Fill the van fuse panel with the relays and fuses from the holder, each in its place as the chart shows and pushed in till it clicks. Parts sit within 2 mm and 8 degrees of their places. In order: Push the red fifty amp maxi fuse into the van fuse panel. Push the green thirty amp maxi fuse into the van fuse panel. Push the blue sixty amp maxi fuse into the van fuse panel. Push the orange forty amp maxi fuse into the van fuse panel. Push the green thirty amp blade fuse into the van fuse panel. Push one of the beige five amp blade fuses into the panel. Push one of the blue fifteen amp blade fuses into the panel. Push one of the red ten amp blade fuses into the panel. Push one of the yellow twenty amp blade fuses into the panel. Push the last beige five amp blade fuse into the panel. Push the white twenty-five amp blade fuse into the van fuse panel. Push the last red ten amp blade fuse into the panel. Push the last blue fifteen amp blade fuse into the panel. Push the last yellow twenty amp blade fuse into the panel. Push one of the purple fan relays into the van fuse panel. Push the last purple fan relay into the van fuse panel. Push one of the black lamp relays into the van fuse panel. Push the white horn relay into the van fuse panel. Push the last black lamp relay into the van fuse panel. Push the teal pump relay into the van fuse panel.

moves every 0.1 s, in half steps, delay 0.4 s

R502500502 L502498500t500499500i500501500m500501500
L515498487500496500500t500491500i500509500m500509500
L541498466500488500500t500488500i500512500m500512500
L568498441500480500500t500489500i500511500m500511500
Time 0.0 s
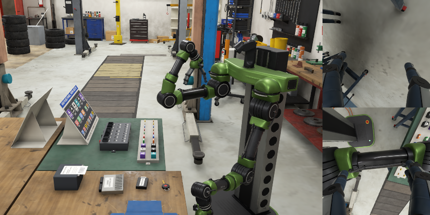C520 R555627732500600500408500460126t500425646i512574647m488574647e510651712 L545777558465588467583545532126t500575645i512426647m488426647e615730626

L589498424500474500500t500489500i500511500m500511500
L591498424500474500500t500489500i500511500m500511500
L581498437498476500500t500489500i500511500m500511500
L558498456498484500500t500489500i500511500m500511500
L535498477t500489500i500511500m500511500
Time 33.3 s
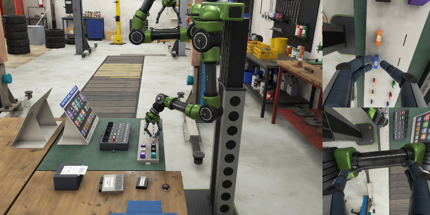C520 R511537759500600500400500498126t500425646i512574647m488574647e462561758 L489706698505600501400505497016t500517646i512484646m488484646e568645640

L502506500498502500500t500494500i500504500m500504500
Lt500494500i500506500m500506500
Lt500494500i500506500m500506500
Lt500499500i500501500m500501500
L502498500t500492496i500506497m500506497
L498480500t500484491i500512494m500512494
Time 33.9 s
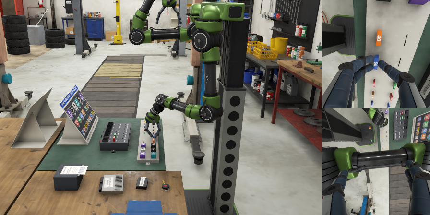C520 R511537759500600500400500498126t500425646i512574647m488574647e462561758 L489707698505600500400505498008t500512646i512487647m488487647e568645640

L490458500t500478488i500517492m500517492
L456440499t500480489
L420438496i500517492m500517492
L388446496
L370456493
L362466493
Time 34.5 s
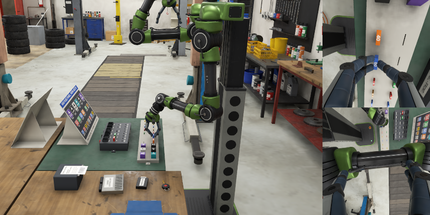C520 R511537759500600500400500498126t500425646i512574647m488574647e462561758 L489704698505600500400505498003t500509645i512489647m488489647e567645641

L358474493
L358480493
L360484493
L372490493
L388494494
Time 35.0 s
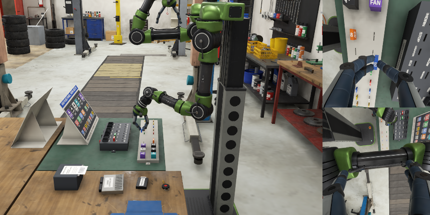C520 R511537759500600500400500498126t500425646i512574647m488574647e462561758 L468694698506600500400506498003t500509645i512489647m488489647e554645652

L412502494
L436508497
L462514497
L484518500
hold
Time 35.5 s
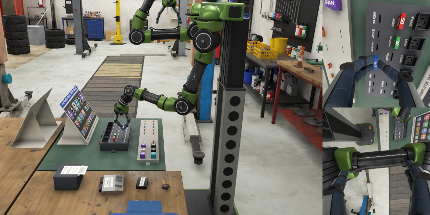C520 R511537759500600500400500498126t500425646i512574647m488574647e462561758 L440692697506600500400506498003t500509645i512489647m488489647e533641661

L502508500
hold
hold
hold
L500502498500498500500
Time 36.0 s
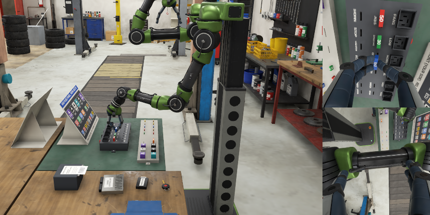C520 R511537759500600500400500498126t500425646i512574647m488574647e462561758 L431694696506600500400506498003t500509645i512489647m488489647e525639663

L500506498
L500510498
L500512498500498500500
hold
hold
L502500500
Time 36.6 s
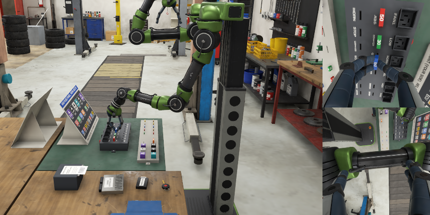C520 R511537759500600500400500498126t500425646i512574647m488574647e462561758 L431695696505600500400505497003t500509645i512489647m488489647e525639663

hold
hold
L502508498
L502516498
L504520498t500482491i500518492m500518492
L504520500
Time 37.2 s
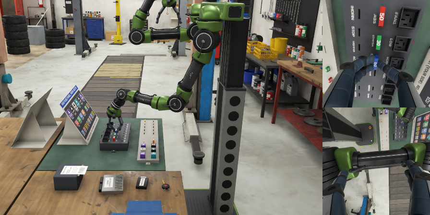C520 R511537759500600500400500498126t500425646i512574647m488574647e462561758 L431697696506600500400506496003t500509645i512489647m488489647e525639663

L506524500
L506530500
L506530498
L506526498t500480490i500516493m500516493
L506518498
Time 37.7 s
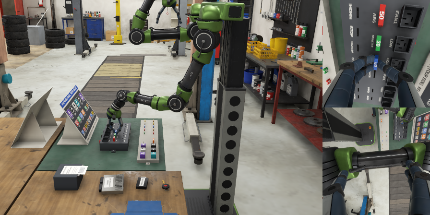C520 R511537759500600500400500498126t500425646i512574647m488574647e462561758 L430699696505600500400505496003t500509645i512489646m488489646e525639663

L506510498
L506502498
L504496498500500500500
hold
hold
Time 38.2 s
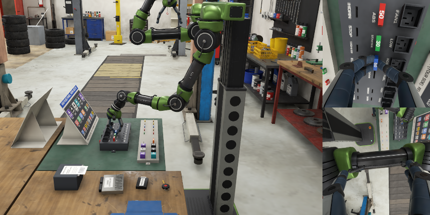C520 R511537759500600500400500498126t500425646i512574647m488574647e462561758 L430699696505600500400505496002t500509644i512489646m488489646e525638663

L504498500
hold
hold
Lt500485492i500512495m500512495
Lt500495498i500504499m500504499
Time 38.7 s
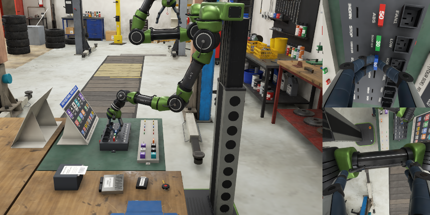C520 R511537759500600500400500498126t500425646i512574647m488574647e462561758 L430699696505600500400505496003t500509645i512489646m488489646e525639663

L504488500t500501500i500499500m500499500
L508474498t500502500i500498500m500498500
L530458495t500502500i500496500m500496500
L558448487t500502499i500496500m500496500
L592458480t500503500i500497500m500497500
L617474477t500503500
L631494473500502498500t500503500
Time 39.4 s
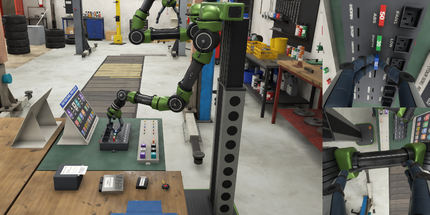C520 R511537759500600500400500498126t500425646i512574647m488574647e462561758 L431698696505600500400505496007t500512646i512488646m488488646e526639663

L637506471t500502500
L639516471
L637520473
L635528473
L631532475500502500500
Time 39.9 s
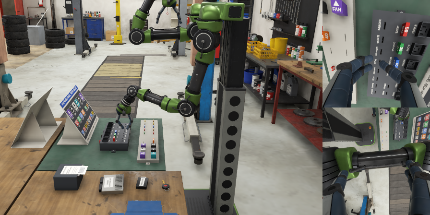C520 R511537759500600500400500498126t500425646i512574647m488574647e462561758 L448691693504600500400504497014t500516645i512485646m488485646e542644657

L617538477
L598540480
L566542485
L542542491
L520538496
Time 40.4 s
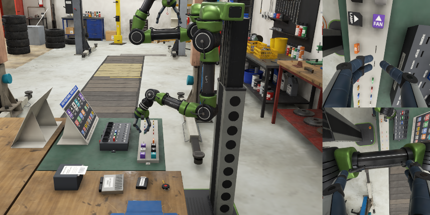C520 R511537759500600500400500498126t500425646i512574647m488574647e462561758 L476695687505600500400505497015t500517645i512485646m488485646e566645645

L508530498
L504518500
hold
L502502500
hold
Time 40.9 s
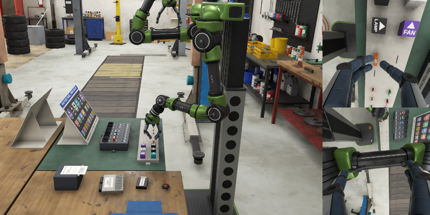C520 R511537759500600500400500498126t500425646i512574647m488574647e462561758 L489704684505600500400505498015t500517645i512485646m488485646e576643637

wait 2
L502502500t500496500i500505500m500504500
L502504500
L502504500m500504500
Lt500496500i500505500m500505500
Lt500496500i500505500m500505500
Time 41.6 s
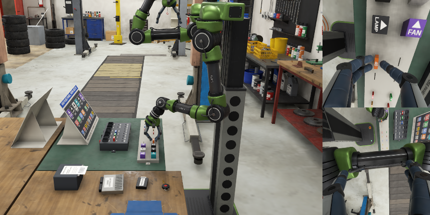C520 R511537759500600500400500498126t500425646i512574647m488574647e462561758 L490706684505600500400505498015t500517645i512485646m488485646e576643637

L502498500t500501500i500500499m500502500
L500480500t500494497i500506497m500505497
L494462502t500486493i500511495m500511495
L466446513t500479489i500516493m500515493
L433442527
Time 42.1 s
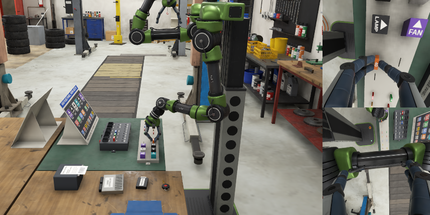C520 R511537759500600500400500498126t500425646i512574647m488574647e462561758 L490707684505600500400505498006t500512645i512490647m488489647e576643637

L405448538
L389456546t500482491
L381466547m500515493
L377472549
L379478549
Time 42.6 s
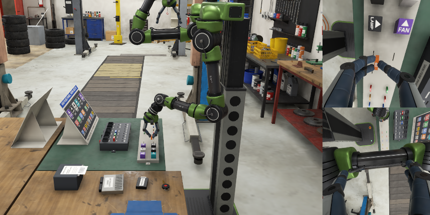C520 R511537759500600500400500498126t500425646i512574647m488574647e462561758 L485700686505600500400505498003t500511644i512491646m488490646e573644640

L379482549
L379486547
L379490545
L391494542
L409498536
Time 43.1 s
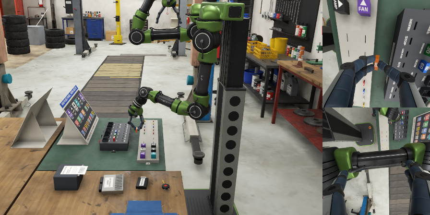C520 R511537759500600500400500498126t500425646i512574647m488574647e462561758 L461693696506600500400506498003t500511644i512491646m488490646e550645653

L431504526
L452508519
L472514509
L488516504
L498512500
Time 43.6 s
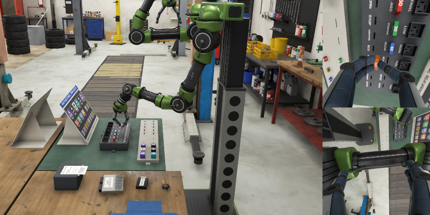C520 R511537759500600500400500498126t500425646i512574647m488574647e462561758 L437692705506600500400506498003t500511644i512491646m488490646e528639665

L502506500
hold
hold
hold
L502502500500498500500
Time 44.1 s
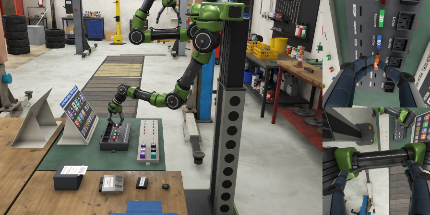C520 R511537759500600500400500498126t500425646i512574647m488574647e462561758 L431694708505600500400505498003t500511644i512491646m488490646e522637668

L502506498
L502510498t500483492
L502512498
hold
hold
hold
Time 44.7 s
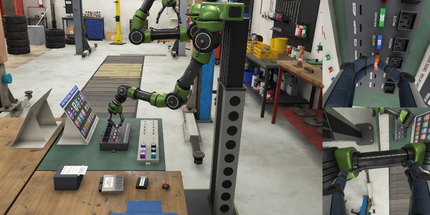C520 R511537759500600500400500498126t500425646i512574647m488574647e462561758 L431695708505600500400505497003t500511644i512491646m488490646e522637668

hold
L502508500
L502516500
L502520500
L504520500
L506524498
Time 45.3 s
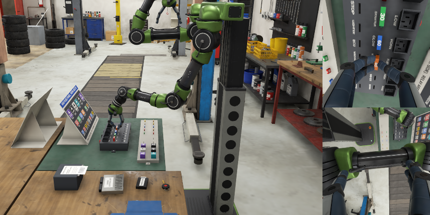C520 R511537759500600500400500498126t500425646i512574647m488574647e462561758 L431697708505600500400505497003t500511644i512491646m488490646e522637668

L508528498
L506528498
hold
L506518500
L506508498
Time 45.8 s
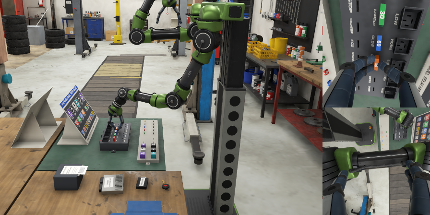C520 R511537759500600500400500498126t500425646i512574647m488574647e462561758 L431699708505600500400505497003t500510644i512491646m488491646e522636668

L506502498
L506496500
L506496500
hold
Lt500482491m500514494
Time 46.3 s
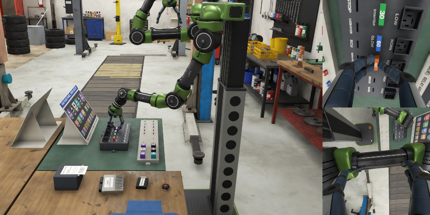C520 R511537759500600500400500498126t500425646i512574647m488574647e462561758 L430699708505600500400505497003t500510644i512491646m488491645e522636668

hold
L504498500
hold
Lt500490496i500508497m500507497
Lt500501500i500501500m500501500
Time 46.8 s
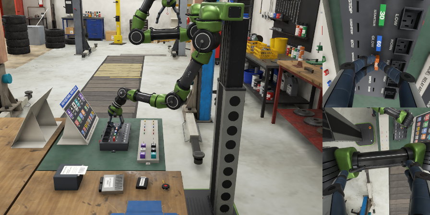C520 R511537759500600500400500498126t500425646i512574647m488574647e462561758 L431699708505600500400505497003t500511644i512491646m488491646e522637668

L504494500t500502500i500499500m500499500
L504482500t500502500i500497500m500497500
L516466502t500501500
L538450507
L572454514
L602470518t500501500i500497500m500497500
L624492523t500502500i500497500
L631512525t500502501m500497501
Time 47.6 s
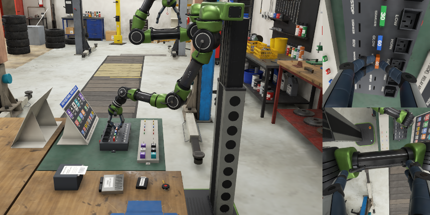C520 R511537759500600500400500498126t500425646i512574647m488574647e462561758 L431697708505600500400505497009t500514645i512489646m488488646e523637668

L631528525
L627540525i500499501
L616548523500502498500i500499500
L594554518
L566556511
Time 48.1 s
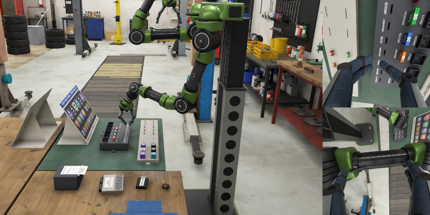C520 R511537759500600500400500498126t500425646i512574647m488574647e462561758 L451692712505600500400505497013t500516645i512485646m488485646e537642664

L538554505
L516546502
L506536500
L502524500
hold
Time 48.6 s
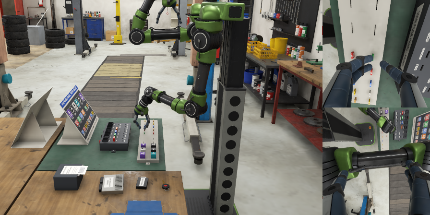C520 R511537759500600500400500498126t500425646i512574647m488574647e462561758 L472701716505600500400505498015t500517646i512484646m488484647e550645657

hold
L502502498t500501500
hold
hold
L502498498t500496500i500504500m500505500
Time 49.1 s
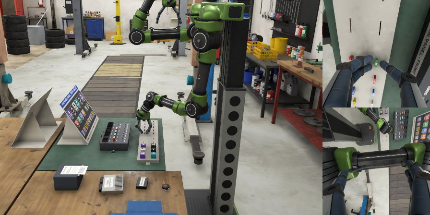C520 R511537759500600500400500498126t500425646i512574647m488574647e462561758 L474708717505600500400505498015t500516646i512484646m488484647e550645657

L502494498
Lt500496500i500504500m500506500
Lt500495500i500505500m500506500
L502498500t500495500m500506500
L502496500i500504500m500506500
L496480500t500501500i500505500m500501499
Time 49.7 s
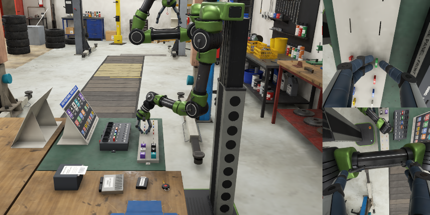C520 R511537759500600500400500498126t500425646i512574647m488574647e462561758 L474708717505600500400505498010t500514645i512486646m488487647e550645657

L486460502t500496498i500502499m500504498
L456444507t500491496i500505498m500507497
L424440514t500486493i500507496m500510496
L394446520i500509496
L377458521t500491496i500507497m500507497
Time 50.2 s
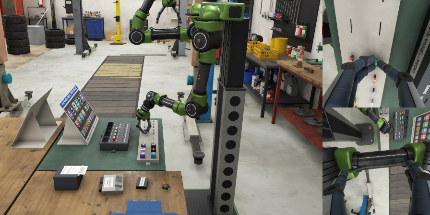C520 R511537759500600500400500498126t500425646i512574647m488574647e462561758 L474707717506600500400506498002t500511646i512491647m488492648e550645657

L369468523t500492497
L369476523i500508497m500508497
L380484519t500490496i500509496m500509496
L398490516t500489495m500510496
L422500512t500488495i500510496
